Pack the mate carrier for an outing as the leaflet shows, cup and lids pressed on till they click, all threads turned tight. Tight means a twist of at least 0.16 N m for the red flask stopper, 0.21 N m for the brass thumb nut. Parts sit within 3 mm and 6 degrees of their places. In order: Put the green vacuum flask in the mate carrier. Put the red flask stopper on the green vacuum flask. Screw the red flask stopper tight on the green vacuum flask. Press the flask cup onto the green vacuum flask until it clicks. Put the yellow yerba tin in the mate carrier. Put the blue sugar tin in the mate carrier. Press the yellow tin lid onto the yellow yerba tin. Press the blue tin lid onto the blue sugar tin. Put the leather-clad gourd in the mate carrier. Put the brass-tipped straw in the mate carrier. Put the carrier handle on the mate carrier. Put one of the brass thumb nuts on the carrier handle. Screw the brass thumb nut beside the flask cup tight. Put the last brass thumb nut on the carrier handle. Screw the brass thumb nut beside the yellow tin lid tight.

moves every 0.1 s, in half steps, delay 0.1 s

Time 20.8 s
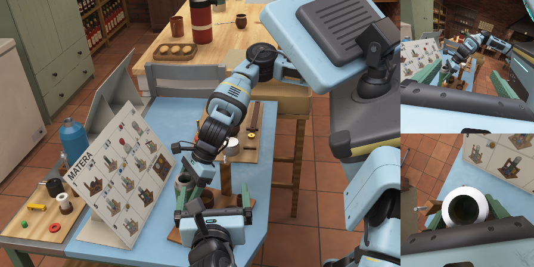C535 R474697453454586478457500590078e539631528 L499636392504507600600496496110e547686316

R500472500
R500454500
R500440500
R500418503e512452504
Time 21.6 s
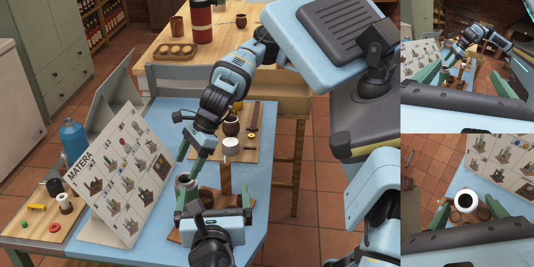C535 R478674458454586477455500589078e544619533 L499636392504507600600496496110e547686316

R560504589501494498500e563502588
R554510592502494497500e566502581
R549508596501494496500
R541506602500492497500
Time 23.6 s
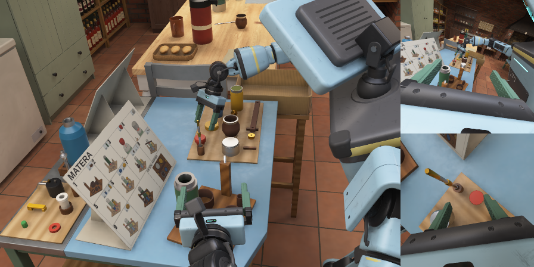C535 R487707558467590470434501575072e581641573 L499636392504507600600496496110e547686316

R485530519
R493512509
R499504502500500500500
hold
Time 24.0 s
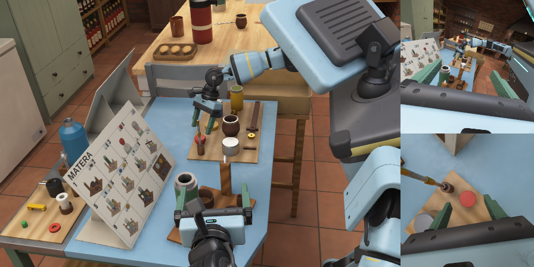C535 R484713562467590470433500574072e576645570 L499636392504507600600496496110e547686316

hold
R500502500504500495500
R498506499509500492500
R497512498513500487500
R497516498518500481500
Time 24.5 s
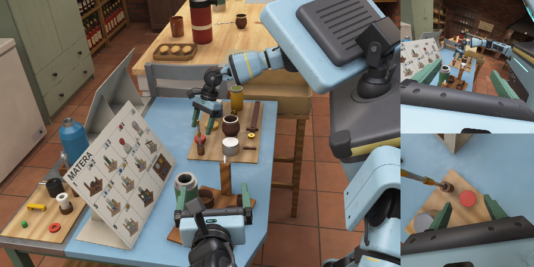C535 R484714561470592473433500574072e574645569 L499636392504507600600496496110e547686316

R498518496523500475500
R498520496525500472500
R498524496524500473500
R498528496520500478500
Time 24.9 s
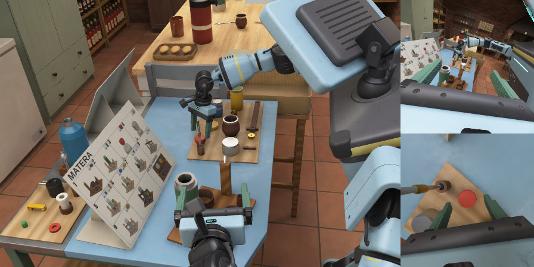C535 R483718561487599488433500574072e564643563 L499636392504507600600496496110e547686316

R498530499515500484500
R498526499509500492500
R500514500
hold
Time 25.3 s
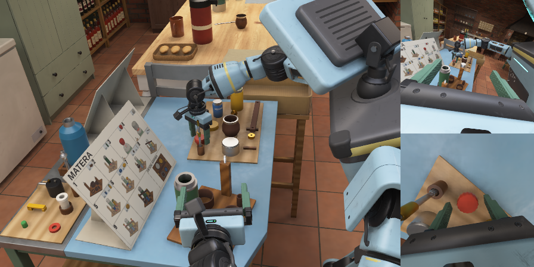C535 R483724560500600500433500574072e556646555 L499636392504507600600496496110e547686316

hold
hold
R500502500500500500462
hold
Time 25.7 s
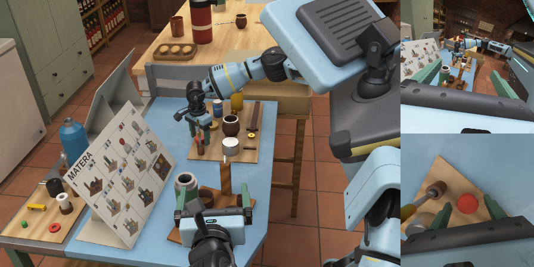C535 R483725560500600500433500574070e556646555 L499636392504507600600496496110e547686316

R500500500
hold
hold
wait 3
R500486500
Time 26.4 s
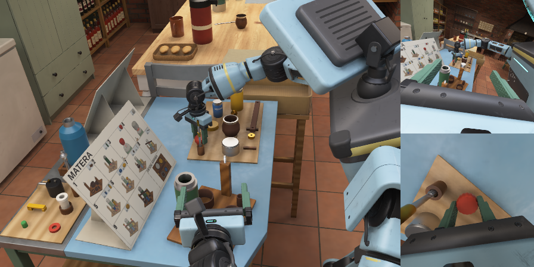C535 R483725560500600500433500574044e556646555 L499636392504507600600496496110e547686316

R500468500500498500500
R500442500500486500500
R500418500498472499500
R497400500498462499500
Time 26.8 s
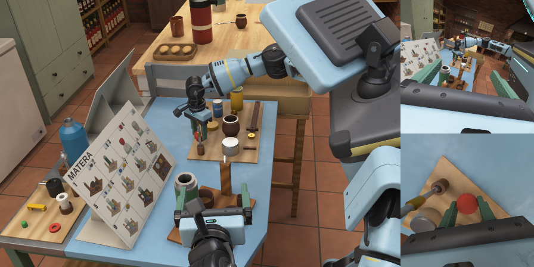C535 R483718560500600500430500571044e557642557 L499636392504507600600496496110e547686316

R498394499501454498500e508446503
R499392494501448498500e506444499
R500394487498444499500e505450497
R496396473498440499500
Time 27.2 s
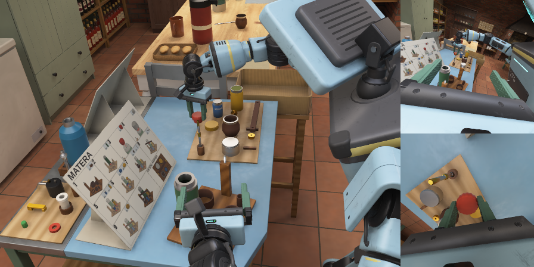C535 R483695559500600501410500543044e559631558 L499636392504507600600496496110e547686316

R495404458498436499500
R493416438500434500500
R492428420500432500500
R492448407501432498500
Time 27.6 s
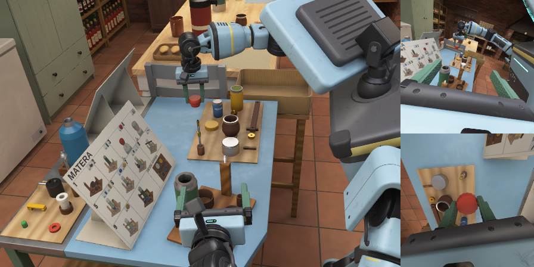C535 R482672548499600500401499489044e558620554 L499636392504507600600496496110e547686316

R490466400498430499500
R490482394498430499500
R491492393498430499500e474488462
R491498390498430499500
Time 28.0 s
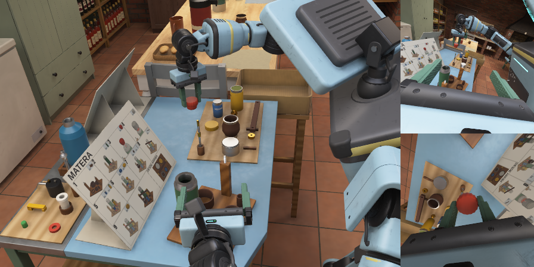C535 R480665528500600500416500445044e554618548 L499636392504507600600496496110e547686316

R491500390498432499500
R492506391500432500500
R491504393499434502500
R491506393497438500500
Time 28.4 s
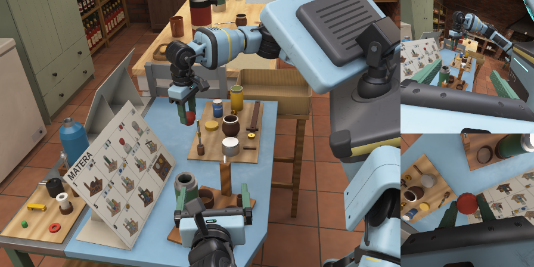C535 R478665504500600500456500410044e547617538 L499636392504507600600496496110e547686316

R491510393498440499500
R489514392500444500500
R491518393499448502500e472506426
R492520401499456502500
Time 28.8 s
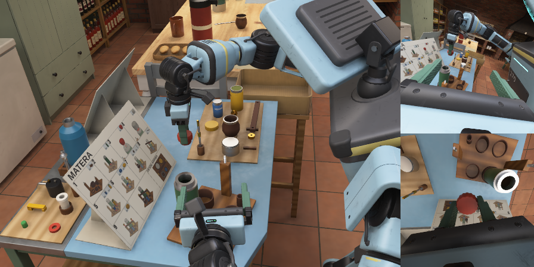C535 R476667480500600500501500400044e539619523 L499636392504507600600496496110e547686316

R495520414500464500500
R496518438500474500500
R496512463499486502500
R498506483499494502500
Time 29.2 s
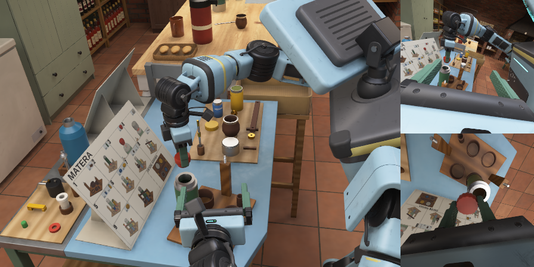C535 R475672461500600500530500404044e535622509 L499636392504507600600496496110e547686316

hold
hold
hold
R503500490
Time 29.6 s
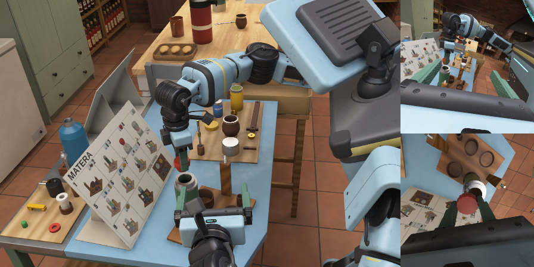C535 R475672459499600500532500405044e535622507 L499636392504507600600496496110e547686316

R506502479
R509512476
R508522481
R503524490
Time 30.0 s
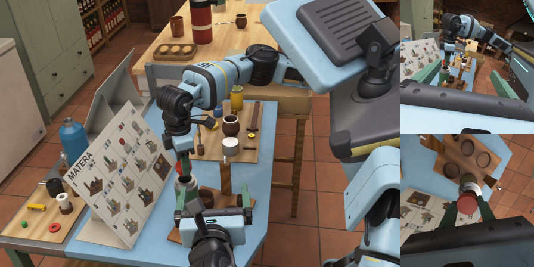C535 R476675455500600500532500405044e534623505 L499636392504507600600496496110e547686316

R500522497
R500520500
R500516500499500502500
R500510500
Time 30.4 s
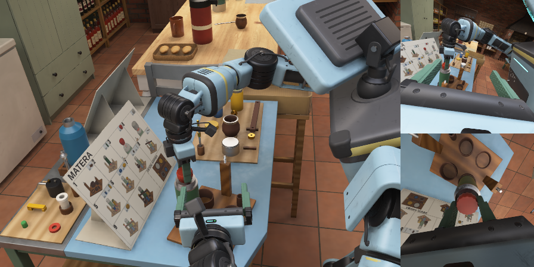C535 R476678454499600499532500405044e534625505 L499636392504507600600496496110e547686316

hold
hold
R500510500500516500500
R500512500500538500500
R500512500500566500500
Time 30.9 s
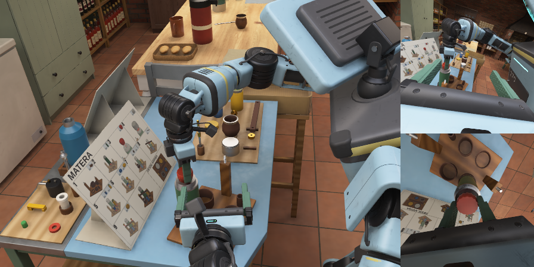C535 R477678454499600499527500404044e534625506 L499636392504507600600496496110e547686316

R500512500500592500500
R500512500500604500500e501492498
R500512500500606500500e501492498
R500512500500606500500e501494498
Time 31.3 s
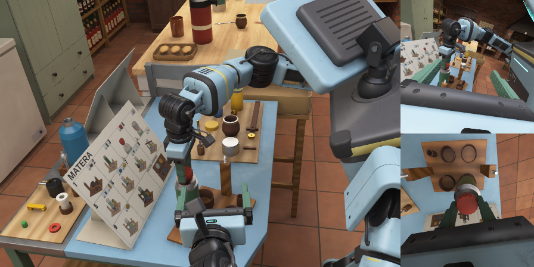C535 R477679454499600499465499406044e534624505 L499636392504507600600496496110e547686316

R500512500500606500500e501494498
R499512502500606500500e501494498
R500512500500604500500e501494498
R500510500500606500500
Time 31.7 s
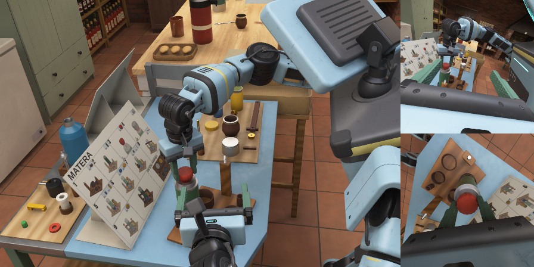C535 R477679454499600499409499460044e535621505 L499636392504507600600496496110e547686316

R500510500500606500500
R499510502499606502500
R500510500499606502500
R499510502500606500500
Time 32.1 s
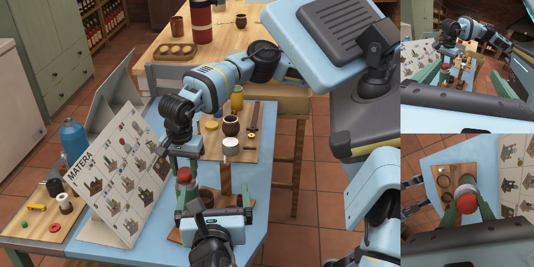C535 R477679454499600499407500538044e535619504 L499636392504507600600496496110e547686316

R499510502500606500500e502486494
R500510500500606500500
R500510500500606500500
R499510502500606500500
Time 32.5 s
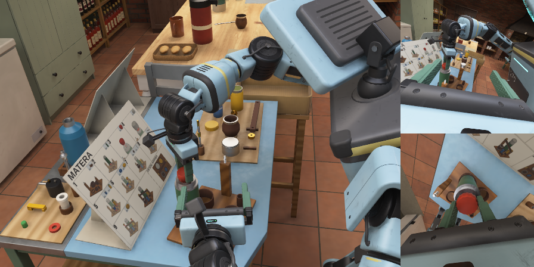C535 R477679454500600499463501593044e536617503 L499635392504507600600496496110e547686316

R499510502500606500500
R499510502502606501500
R499508502502606501500e507482491
R499508502500606500500e507482491
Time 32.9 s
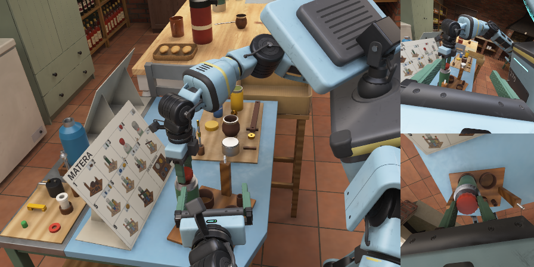C535 R477679454499600499550501587044e537613501 L499636392504507600600496496110e547686316

R499508502500606500500
R499508502502606501500
R499508502500606500500
R499508502500606500500
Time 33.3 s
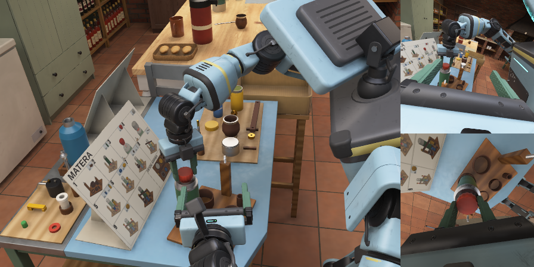C535 R477679454499600499594501534044e538611499 L499635392504507600600496496110e547686316

R499508502500598500500
R499508502500562500500
hold
hold
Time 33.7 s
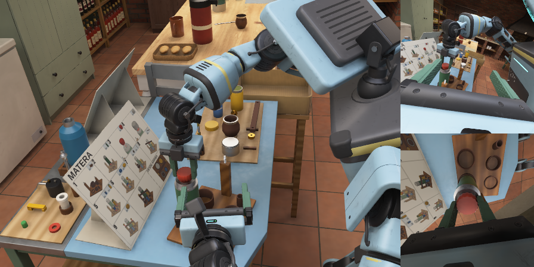C535 R477679454499600499595500470044e539608497 L499636392504507600600496496110e547686316

hold
R499504502
R499502502502500501511
R500500500
R500500500500500500500
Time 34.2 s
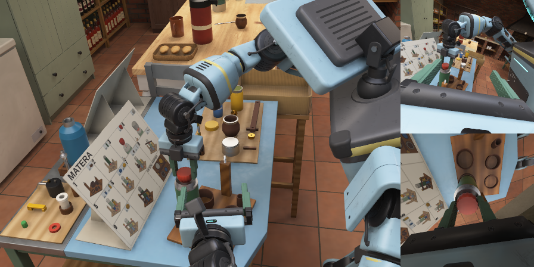C535 R476679454499600499595501468053e539608497 L499636392504507600600496496110e547686316

hold
R500500500500498500500
R500500500500484500500
R500500500500464500500e494514513
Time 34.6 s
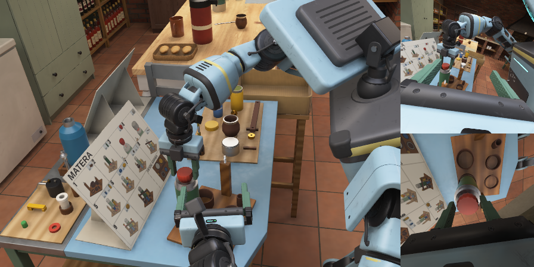C535 R476679454499600499595501469055e539608497 L499636392504507600600496496110e547686316

R500500500500434500500
R500500500500406500500
R500500500500394500500
R500502500500392500500
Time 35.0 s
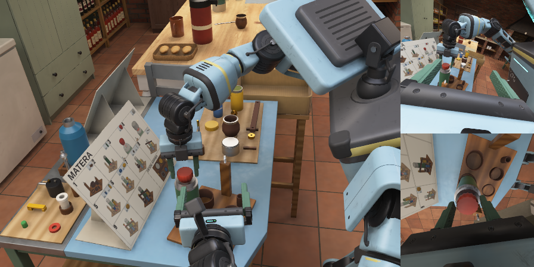C535 R476679454499600499599501517055e538611500 L499636392504507600600496496110e547686316

R500500500500392500500
R500500500502392501500
R500500500502392501500
R500500500500392500500
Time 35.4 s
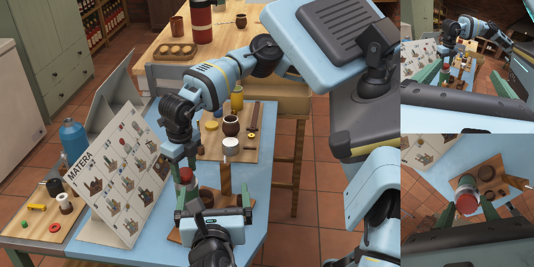C535 R476679454499600499554501584055e536615502 L499636392504507600600496496110e547686316

R500500500500392500500e496510505
R500502500500392500500
R500500500500392500500
R500502500500392500500
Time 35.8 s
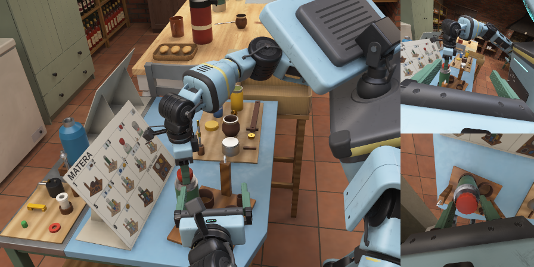C535 R477679454499600499475501597055e536618504 L499635392504507600600496496110e547686316

R500502500500392500500
R500500500500392500500
R500500500500392500500
R500500500502392501500e500504503
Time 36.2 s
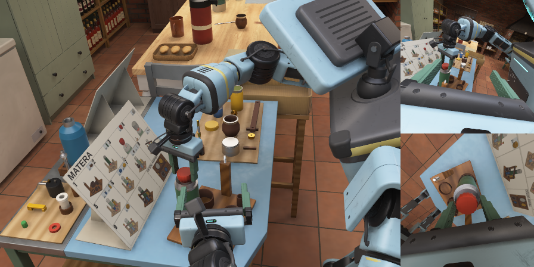C535 R477679454499600499412500547055e535621505 L499636392504507600600496496110e547686316

R500500500500392500500
R500500500500392500500
R500502500500392500500
R500500500500392500500
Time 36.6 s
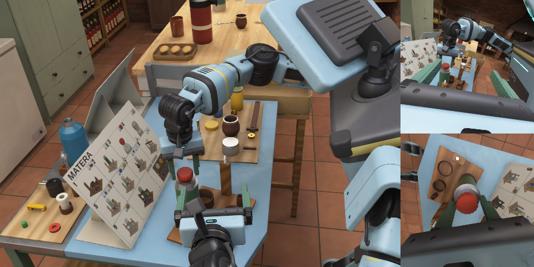C535 R477679454499600499406499466055e535623506 L499636392504507600600496496110e547686316

R500500500500392500500
R500500500502400501500
R500500500500438500500
hold
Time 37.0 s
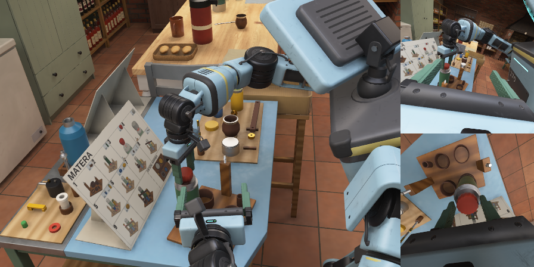C535 R477679454499600499464499407055e534625506 L499636392504507600600496496110e547686316

R500500500500498500500
R501500498502500501479
hold
R498500499
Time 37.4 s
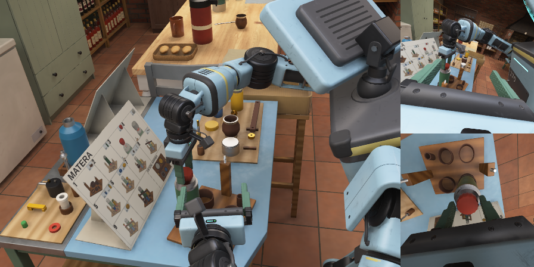C535 R477679454499600499468499405047e534625506 L499636392504507600600496496110e547686316

hold
R500500500500504500500
R500506500500516500500
R499510502500534500500
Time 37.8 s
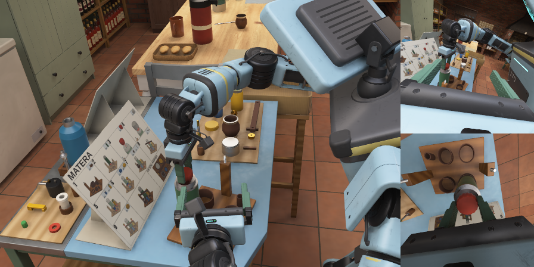C535 R477679454499600499467499406044e534625506 L499636392504507600600496496110e547686316

R499510502500564500500e500494497
R500510500500590500500e503490500
R500510500498602499500e500492497
R499510502498604499500e500494497
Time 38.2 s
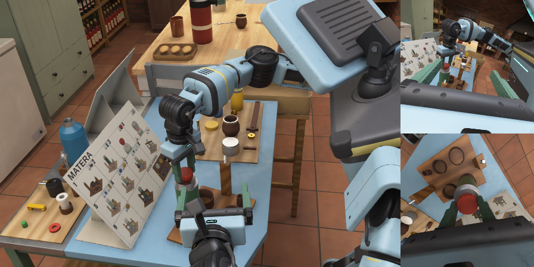C535 R477679454499600499422499437044e535623505 L499636392504507600600496496110e547686316

R500510500500604500500
R500510500500602500500
R500510500500602500500
R500510500499604502500
